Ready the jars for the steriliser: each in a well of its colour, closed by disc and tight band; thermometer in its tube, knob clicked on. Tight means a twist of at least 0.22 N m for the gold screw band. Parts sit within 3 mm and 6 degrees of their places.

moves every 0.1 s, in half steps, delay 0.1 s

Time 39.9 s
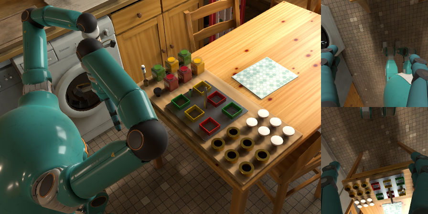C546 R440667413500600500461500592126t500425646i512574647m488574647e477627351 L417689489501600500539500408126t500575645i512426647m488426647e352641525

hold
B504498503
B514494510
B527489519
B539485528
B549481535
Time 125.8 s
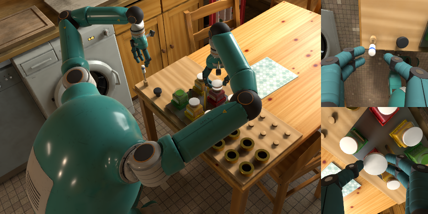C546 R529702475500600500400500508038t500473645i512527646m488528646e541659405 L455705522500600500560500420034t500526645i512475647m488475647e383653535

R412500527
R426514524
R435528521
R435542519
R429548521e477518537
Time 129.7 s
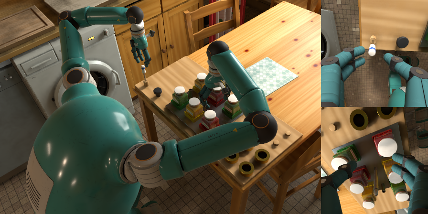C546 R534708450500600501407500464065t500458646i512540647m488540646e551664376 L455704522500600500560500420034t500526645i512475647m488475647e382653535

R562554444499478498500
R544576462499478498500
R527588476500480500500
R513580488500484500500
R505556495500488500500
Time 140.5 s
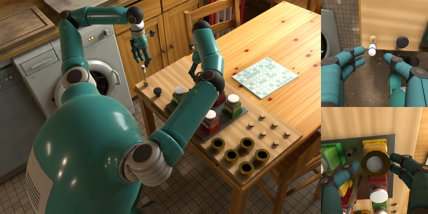C546 R522717504500600500570500571055t500463645i512536647m488536646e521663430 L455704522500600500560500420034t500526645i512475647m488475647e382652535

R500500500500398500500
R502500499502396499500
R502502499502396499500
R502500499500396500500e500500500
R502500499500396500500
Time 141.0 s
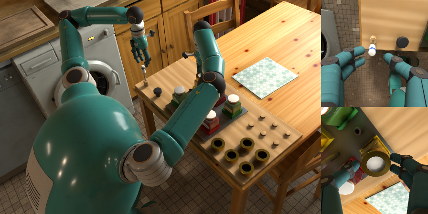C546 R522717504500600500483500598055t500463645i512536647m488536646e522664429 L455704522500600500560500420034t500526645i512475647m488475647e382652535

R501500502500396500500
R502500501500398500500
R502500501500398500500e497502503
R501500502502396499500
R501500502502398499500
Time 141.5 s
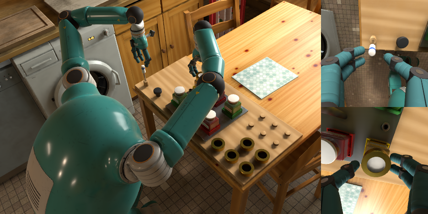C546 R522717505500600500410500543055t500463645i512536647m488536646e521665430 L455704522500600500560500420034t500526645i512475647m488475647e382652535

R501500502500412500500
R501498502500430500500e496494501
R500500500500460500500
hold
R500500500500498500500
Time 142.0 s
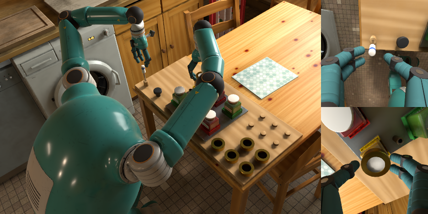C546 R522717505500600500400500492055t500463645i512536647m488536646e521664430 L455704522500600500560500420034t500526645i512475647m488475647e382653535

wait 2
Rt500504500i500496500m500496500
R500502500t500505500i500495500m500495500
Rt500505500i500495500
Rt500505500i500499500m500501500
Ri500497500m500497500
R500500500500504500500t500512497i500490498m500490498
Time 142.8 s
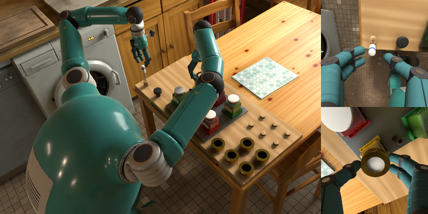C546 R522717505500600500400500492049t500468646i512533647m488534647e521665430 L455704522500600500560500420034t500526645i512475647m488475647e382653535

R500500500500520500500t500519494i500484496m500483496
R500500500500540500500t500521493i500482496m500482496
R499500498500568500500t500522493i500482496m500481496
R499500498500590500500
R499500498500598500500
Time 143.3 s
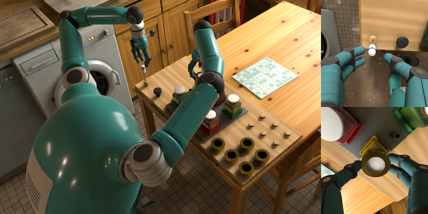C546 R522717505500600500405500530045t500469645i512532646m488532646e521665430 L455704522500600500560500420034t500526645i512475647m488475647e382653535

R499500498498602501500m500482496e499492498
R499500498498604501500
R499502498499602498500
R499502498500602500500
R500502500498602501500e498496499
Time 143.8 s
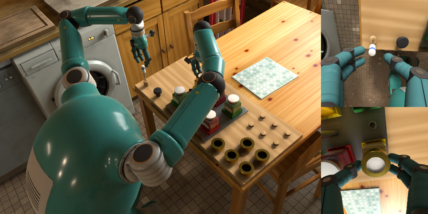C546 R522718504500600501467500595045t500470645i512532646m488532646e522664429 L455704522500600500560500420034t500526645i512475647m488475647e382652535

R500502500498602501500
R498502501498602501500
R500502500500602500500e501494502
R500502500500602500500
R500502500498602501500
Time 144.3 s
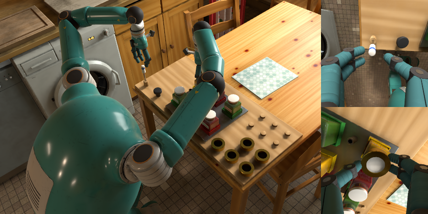C546 R521718505500600501557499582045t500469645i512532646m488532646e521663430 L455704522500600500560500420034t500526645i512475647m488475647e382652535

R498502501498602501500
R498502501498602501500e497494503
R500502500500602500500
R501502502500602500500
R501502502500602500500e495494503 Le500502500
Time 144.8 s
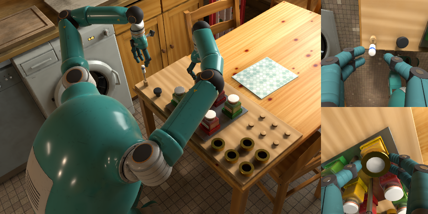C546 R521718505500600500600500502045t500469645i512532646m488532646e521662430 L455704522500600500560500420034t500526645i512475647m488475647e382652535

R501502502498602501500
R501502502501598502500
R501502502501578502500
R500502500500552500500
R500502500500528500500
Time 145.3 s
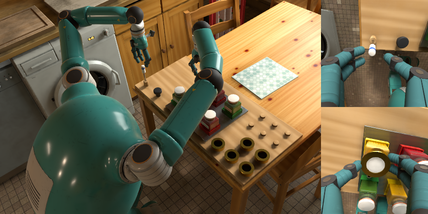C546 R521718505500600500570500429045t500469645i512531646m488532646e520661431 L455704522500600500560500420034t500526645i512475647m488475647e382652535

hold
hold
Rt500516495i500487497m500486497
Rt500506499i500495500m500495500
Rt500499500i500501500m500501500
R500500500t500498500i500502500m500502500
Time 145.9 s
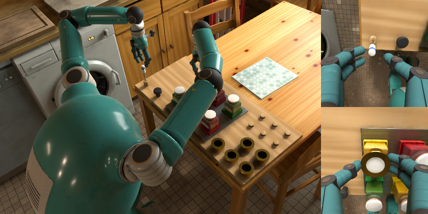C546 R522718505500600500565500424048t500468645i512532647m488533647e520661430 L455704522500600500560500420034t500526645i512475647m488475647e382652535

R500498500t500497500i500503500m500503500
R500490500500498500500t500497500i500504500m500504500
R500470500500486500500t500491500i500508500m500507500
R501452496500472500500t500493500i500506500m500505500e495472495
R502448475500450500500e518464473
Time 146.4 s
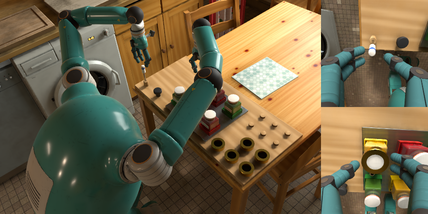C546 R522712505500600500572500431062t500460645i512540647m488539646e519658430 L455704522500600500560500420034t500526645i512475647m488475647e382652535

R505450449500428500500e545464449
R511454423500410500500e564468429
R513460406500398500500e570474413
R512478396500392500500e570486405
R513492391498390501500e564500405
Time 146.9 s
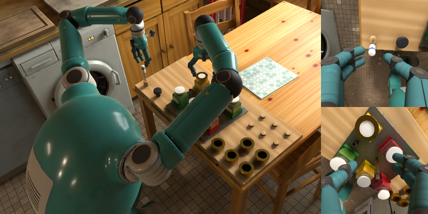C546 R524702484501600501600499507064t500459645i512540647m488540646e535650410 L455704522500600500560500420034t500526645i512475647m488475647e382652535

R512500389498390501500e558510404
R513504391498390501500e549512402
R513510391498390501500e542516400
R513518391498390501500e535524404
R513526393498390501500e528526402
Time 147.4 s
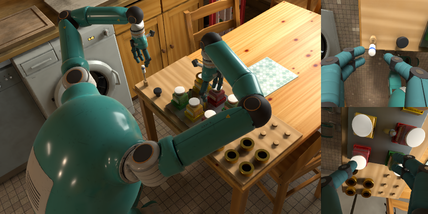C546 R527703455501600501546498589064t500459645i512540647m488540646e548654384 L455704522500600500560500420034t500526645i512475647m488475647e382652535

R514530395498390501500e520526402
R513532399496392501500e512520402
R512534404496396501500
R509536423498410501500
R507546447500420500500
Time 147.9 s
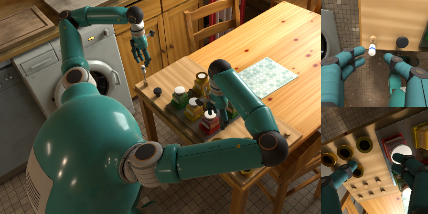C546 R530712430500600501455500589065t500459645i512540647m488540646e550660358 L455704522500600500560500420034t500526645i512475647m488475647e382652535

R505568470498416501500
R502586483498408501500
R500578494500420500500e504534493
R499558498500440500500e504518499
R498532501500466500500e501510502
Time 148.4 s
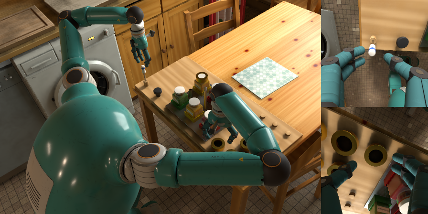C546 R530730425500600500407500537065t500459645i512540647m488540646e551668353 L455704522500600500560500420034t500526645i512475647m488475647e382652535

hold
hold
hold
R501512502t500504500i500496500m500496500
R501526502t500505500i500495500m500495500
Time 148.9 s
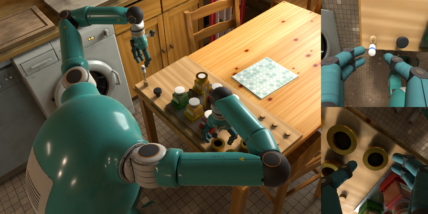C546 R530733425500600500405500533064t500459645i512540647m488540646e551670353 L455704522500600500560500420034t500526645i512475647m488475647e382652535

R500528500t500505500i500495500m500495500
R500522500t500505500i500495500m500495500
Rt500505500i500495500m500495500
Rt500505500i500495500m500495500
R500500500t500505500i500495500m500495500
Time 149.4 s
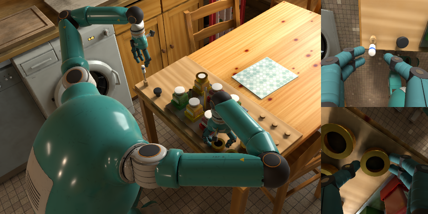C546 R530737425500600500406500533048t500467646i512532647m488532647e552672354 L455704522500600500560500420034t500526645i512475647m488475647e382652535

Rt500501500i500499500m500499500
Rt500507499i500495499m500496499
Rt500513497i500491498m500491498
R500496500t500516496i500488498m500488498
R500488500i500488498
R500466500t500516496i500487497m500487497
R500444500500496500500
R497422505500472500500
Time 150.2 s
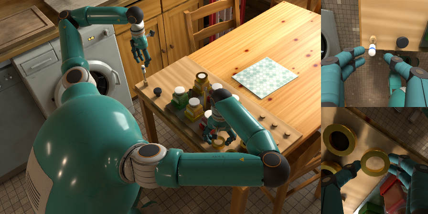C546 R530731425500600500405500532046t500468645i512531646m488531646e551669353 L455704522500600500560500420034t500526645i512475647m488475647e382652535

R491410515500448500500
R484412527500436500500
R477426539499432498500e500472556
R467454556499432498500e501484576
R459480573498430501500e502500593
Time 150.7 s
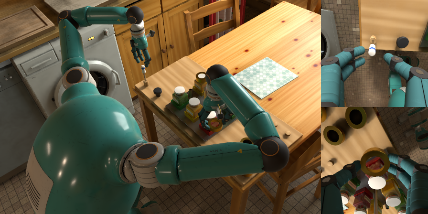C546 R525710434501600500403501476046t500468645i512531646m488531646e551662365 L455704522500600500560500420034t500526645i512475647m488475647e382652535

R452496587498424501500e495508609
R446500595500420500500e487510615
R442502596502416499500e479510611
R443502598502414499500e469508609
R445504597500416500500e461510605
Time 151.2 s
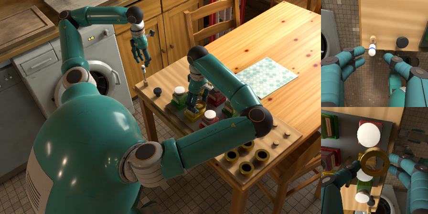C546 R512710456500600500439500421046t500468645i512531646m488531646e549664389 L455704522500600500560500420034t500526645i512475647m488475647e382652535

R445502597500416500500e452504601
R446502595502418501500 Le498500501
R448502592502420501500 L500500500
R459504573502436499500
R471500553502454499500
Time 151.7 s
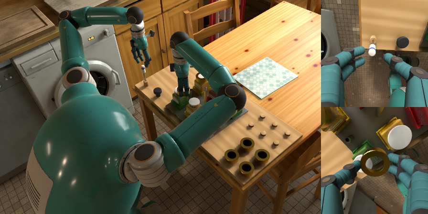C546 R497711483500600499514499401046t500468645i512531646m488531646e533666419 L455704522500600500560500420034t500526645i512475647m488475647e383653535

R486502526502476499500
R496500507
hold
hold
R502508499
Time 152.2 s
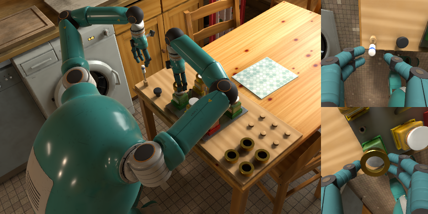C546 R495711486500600500524500403046t500468645i512531646m488531646e530666422 L455704522500600500560500420034t500526645i512475647m488475647e382652535

R501516498
R499522498501500502500
R499524498
R500522500
R500514500500504500500e500498500
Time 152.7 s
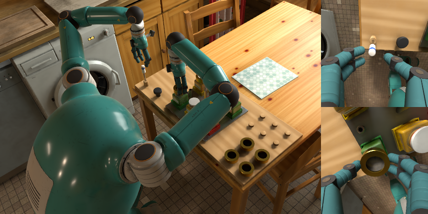C546 R496716486500600500524500403046t500468645i512531646m488531646e531669421 L455704522500600500560500420034t500526645i512475647m488475647e382652535

R500506500500524500500
R502504501500548500500
R502504501500576500500
R504504501500600500500
R504504501500610500500e501492498
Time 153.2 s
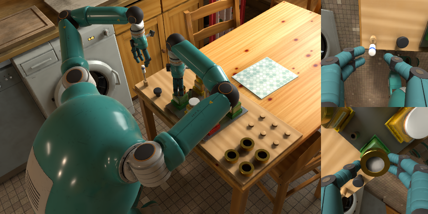C546 R496717486500600500472500404046t500468645i512531646m488531646e532669421 L455704522500600500560500420034t500526645i512475647m488475647e382652535

R504504499500612500500
R504504499498614501500
R504504499498612501500
R503504497500612500500e501490498
R503504497500612500500
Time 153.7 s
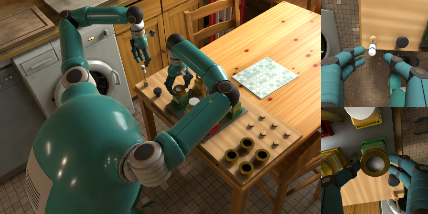C546 R496717486500600501403500474046t500468645i512531646m488531646e532666420 L455704522500600500560500420034t500526645i512475647m488475647e382652535

R503504497498612501500
R503504497498614501500
R501504496498614501500e501494498
R501504496500612500500
R499504496500612500500
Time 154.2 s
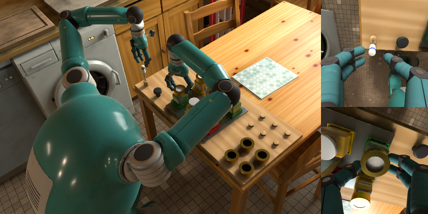C546 R496717485500600501428499570046t500468645i512531646m488531646e532665420 L455704522500600500560500420034t500526645i512475647m488475647e382653535

R499504496498612501500e499486498
R499504496498612501500
R498504499498612501500
R498504499498612501500
R498502499498612501500e496490501
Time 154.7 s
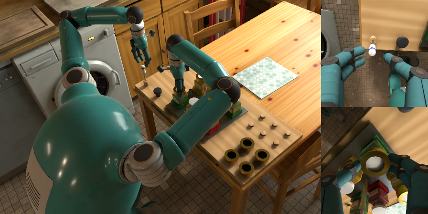C546 R496717485500600500523500597046t500468645i512532646m488531646e532662420 L455704522500600500560500420034t500526645i512475647m488475647e382653535

R498502499500612500500
R498502499500612500500
R498502499500612500500e498486499
R498502501501612502500
R498502501501612502500
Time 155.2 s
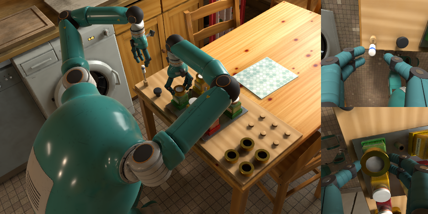C546 R495717485500600501595500531046t500468645i512532646m488531646e531659419 L455704522500600500560500420034t500526645i512475647m488475647e382652535

R499502502498612501500e496486499
R499502502498612501500
R499502502500608500500
R501502502500594500500
R501502502500572500500e496486499
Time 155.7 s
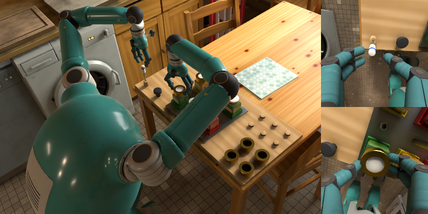C546 R495717486500600500579500438046t500468645i512532646m488531646e530656420 L455704522500600500560500420034t500526645i512475647m488475647e382652535

R501502502500540500500
R500502500500514500500
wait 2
Rt500512497i500491498m500491498
Rt500504500i500497500m500497500
R500500500t500499500i500501500m500501500
R500500500500496500500t500498500i500502500m500502500
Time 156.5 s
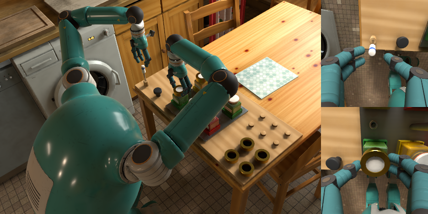C546 R495717486500600500566500425048t500467646i512533646m488532646e529655420 L455704522500600500560500420034t500526645i512475647m488475647e382653535

R500500500500484500500t500497500i500503500m500503500
R500500500500466500500i500503500m500503500
R500500500500436500500t500498500
R500500500500410500500t500498500i500501500
R499500498501398502500e504508499
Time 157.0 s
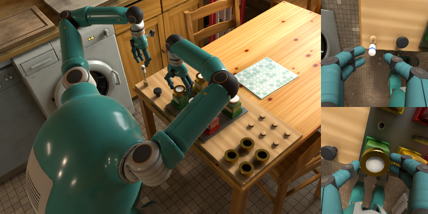C546 R495717486500600500592500461054t500464645i512536646m488535646e530657420 L455704522500600500560500420034t500526645i512475647m488475647e382653535

R499500498500396500500
R501500498502396499500
R499500498500398500500
R501500498500398500500
R502500499500396500500e502506499
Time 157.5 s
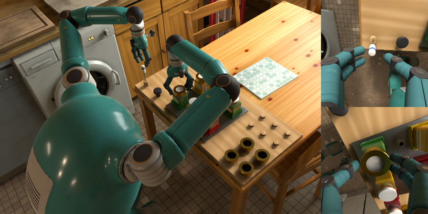C546 R495717485500600500585500552055t500463645i512536646m488535646e531660420 L455704522500600500560500420034t500526645i512475647m488475647e382652535

R502500499500396500500
R502498499500398500500
R502500499500396500500
R502500499500396500500
R500500500500396500500e502508499
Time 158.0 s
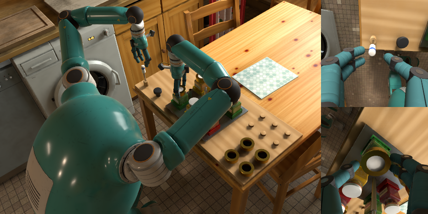C546 R496717485500600500506500600055t500463645i512536646m488535646e532663420 L455704522500600500560500420034t500526645i512475647m488475647e382652535

R502500499500396500500
R502500499500398500500
R502500501500398500500e500502500
R501500502500396500500
R501500502500396500500
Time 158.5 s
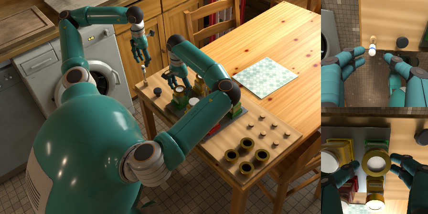C546 R496717485500600500422500562056t500463645i512536646m488536646e532665420 L455704522500600500560500420034t500526645i512475647m488475647e382652535

R501502502500396500500
R501500502502398499500
R501500502502396499500e500500500
R501500502500400500500 Le500504500
R501500502500412500500
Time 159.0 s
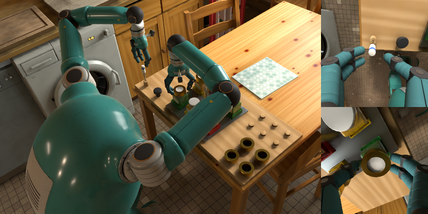C546 R496717486500600500404500473056t500463645i512536646m488536646e532667420 L455704522500600500560500420034t500526645i512475647m488475647e382652535

R498502501500430500500
R498498501500460500500
R500500500500486500500
hold
hold
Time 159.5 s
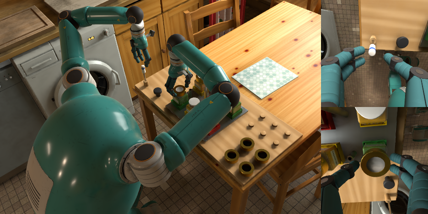C546 R496717486500600500418500443056t500463645i512536646m488536646e532668421 L455704522500600500560500420034t500526645i512475647m488475647e382652535

Rt500504500i500496500m500496500
Rt500505500i500495500m500495500
Rt500505500
Rt500505500i500501500m500501500
Rt500504499i500497499m500497499
R500500500500504500500t500512497i500490498m500490498
R500500500500520500500t500519494i500483496m500482496
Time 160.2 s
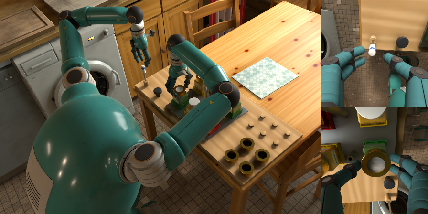C546 R496717486500600500417500444048t500469645i512533646m488534646e532668421 L455704522500600500560500420034t500526645i512475647m488475647e382652535

R500500500500540500500t500521493i500482496m500481496
R500500500500568500500t500521493i500482496m500481496e499488498
R501500498500590500500 Le500500500
R501500498500600500500t500521494
R501502498498602501500
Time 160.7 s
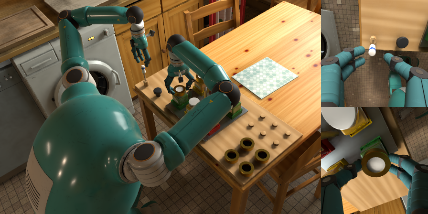C546 R496718485500600501400499505046t500470645i512532646m488533646e532667420 L455705522500600500560500420034t500526645i512475647m488475647e383653535

R499500498498602501500e499488498
R499500498500602500500
R499500498499602498500
R499502498500602500500
R499502498498602501500e499488498
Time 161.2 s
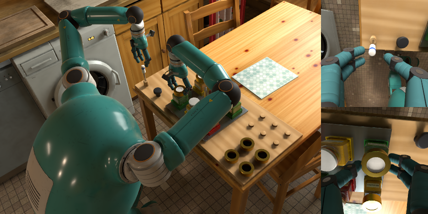C546 R496718485500600501445499584046t500470645i512532646m488532646e532665420 L455704522500600500560500420034t500526645i512475647m488475647e382652535

R499502498498604501500
R500500500500602500500
R500502500500602500500
R500502500500604500500
R500502500498604501500e499490502
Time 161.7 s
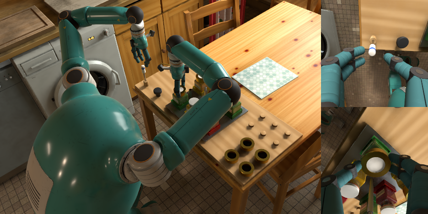C546 R495718485500600501536499593046t500469645i512532646m488532646e532663420 L455704522500600500560500420034t500526645i512475647m488475647e382652535

R500502500498602501500
R500502500500602500500e498486499
R500502500500602500500
R500502500500604500500
R501502502498604501500e494486502
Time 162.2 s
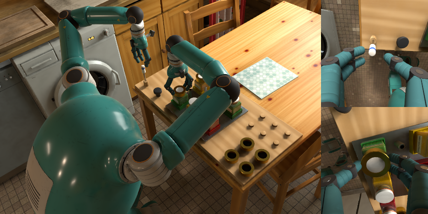C546 R495718485500600500597500525046t500469645i512532646m488532646e531660420 L455704522500600500560500420034t500526645i512475647m488475647e382652535

R501502502500598500500
R500502500500578500500
R500502500500552500500
R502502499500528500500
hold
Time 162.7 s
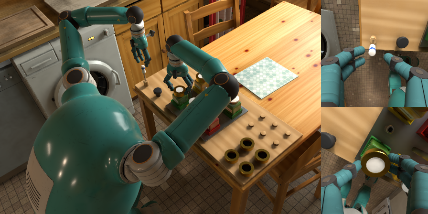C546 R495718486500600500594500466046t500469645i512531646m488532646e530658420 L455704522500600500560500420034t500526645i512475647m488475647e382653535

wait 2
Rt500511498i500492499m500491499
R499500496t500501500i500500501m500499500
Rt500499500i500502500m500501500
R499500498t500498500i500503500m500503500
R500496500t500497500i500503500m500504500
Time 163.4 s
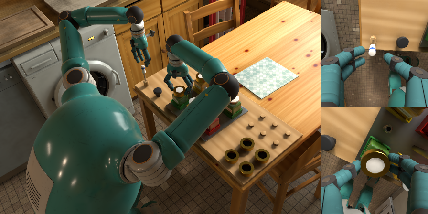C546 R495718486500600500594500465050t500467646i512533647m488534647e530658420 L455704522500600500560500420034t500526645i512475647m488475647e383653535

R500490500500498500500t500492500i500507500m500507500
R500470500500492500500t500491500i500506500m500505500
R503454495500484500500t500494500
R518450481500474500500t500498500
R538456463500464500500
